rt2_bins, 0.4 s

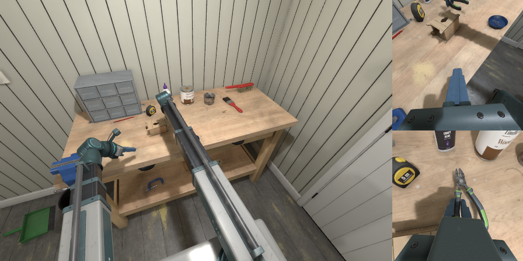R 929 -157 934, 49 -21 -85, -31 -95 5, 14. L 659 104 961, 47 -49 -73, -72 -69 1, 0. Camera 41 -27 1604, 69 -24 -68, -33 -94 0

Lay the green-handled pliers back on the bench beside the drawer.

0 133 132 127 128 129 122 255 127 130 127 128 128 132 255
